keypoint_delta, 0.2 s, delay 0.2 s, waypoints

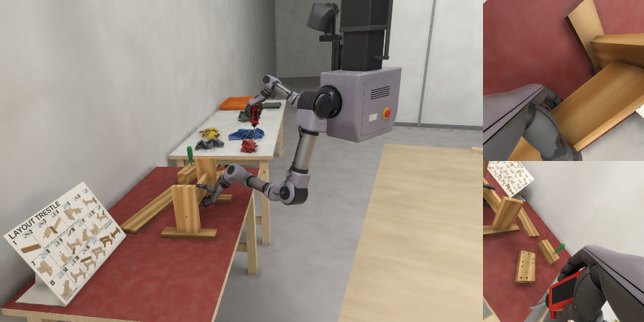R 50 445 1968, -9 99 13, -99 -8 -8, 31, tips -7 19 121, 22 61 123, 5 70 125, -13 77 122, -32 65 109. L -248 682 1435, -98 3 19, -3 -100 1, 74, tips 15 -1 125, 24 -89 126, 5 -90 126, -15 -90 122, -37 -90 108. Base. Camera 801, -2 34 94, 100 6 0

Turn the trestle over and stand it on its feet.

R499499499486499500514501502t517547484i498478489m500483493r503492499l503500500 L500498500500528500499474501t500490501i500506500m500504500r500502500l499500500 B500500500
